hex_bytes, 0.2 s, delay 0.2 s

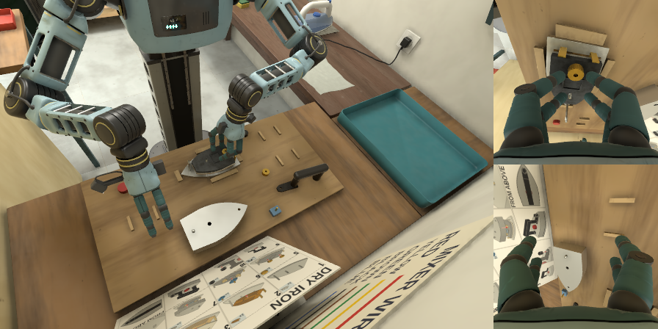R -151 573 224, 19 90 -39, -46 43 78, 112, tips 19 -64 131, 19 64 131, -19 64 131, -19 -64 131. L 2 632 457, -22 96 -19, 64 0 -77, 28, tips 19 22 131, 19 -22 132, -19 -22 131, -19 22 131. Base. Camera 1507, 11 83 54, 99 -13 0

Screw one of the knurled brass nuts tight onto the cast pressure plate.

80080080080080080000C80080080080080080080080080080080080081283C8156CD7FF3F3D7F7FE7C080180084E7F48008437FF8007C8800800800800
